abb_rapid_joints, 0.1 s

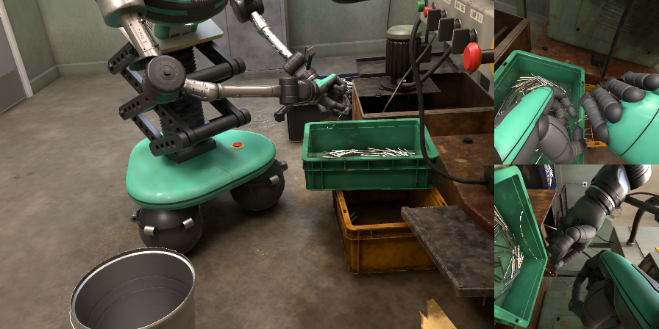R joints 64 5 -82 75 -75 15 51, 461 277 455, 53 64 -56, -61 74 26, 0, tips 17 39 106, 19 51 108, 7 45 64, -10 42 58, -21 41 52. L joints -22 24 0 121 -26 -25 128, 421 269 410, 60 -50 -63, -48 -85 22, 6, tips 17 -32 106, 18 -62 107, 6 -44 74, -10 -40 65, -22 -39 59. Torso joints 14. Camera 1310 -720 952, -72 52 -46, 62 77 -10
T_ROB_R: MoveAbsJ [63.6,4.9,-81.9,74.9,-74.6,14.9,50.9], vmax, fine, tool0;
T_ROB_R: g_MoveTo 0.0;
T_ROB_R: Set_thumb [17.3,38.7,106.1];
T_ROB_R: Set_index [19.4,50.7,108.0];
T_ROB_R: Set_middle [6.6,44.6,64.3];
T_ROB_R: Set_ring [-9.8,41.6,57.7];
T_ROB_R: Set_little [-21.3,41.0,52.4];
T_ROB_L: MoveAbsJ [-22.1,24.0,0.0,121.4,-26.2,-24.9,127.9], vmax, fine, tool0;
T_ROB_L: g_MoveTo 6.1;
T_ROB_L: Set_thumb [17.2,-32.0,106.2];
T_ROB_L: Set_index [18.0,-62.4,107.4];
T_ROB_L: Set_middle [5.8,-43.8,74.1];
T_ROB_L: Set_ring [-10.0,-39.8,65.4];
T_ROB_L: Set_little [-21.6,-38.6,59.3];
Set_torso [13.9];

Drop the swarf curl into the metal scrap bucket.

T_ROB_R: Set_thumb [18.1,41.7,104.6];
T_ROB_R: Set_index [19.5,46.8,105.7];
T_ROB_R: Set_middle [6.6,44.7,64.4];
T_ROB_R: Set_ring [-9.9,41.1,58.2];
T_ROB_R: Set_little [-21.0,41.0,52.3];
T_ROB_L: MoveAbsJ [-25.6,25.4,2.6,123.7,-24.8,-24.0,128.4], vmax, fine, tool0;
T_ROB_L: g_MoveTo 5.8;
T_ROB_L: Set_thumb [17.3,-31.1,106.7];
T_ROB_L: Set_index [17.7,-61.7,107.3];
T_ROB_L: Set_middle [5.7,-44.0,74.4];
T_ROB_L: Set_ring [-10.0,-39.7,65.4];
T_ROB_L: Set_little [-21.4,-38.6,59.4];
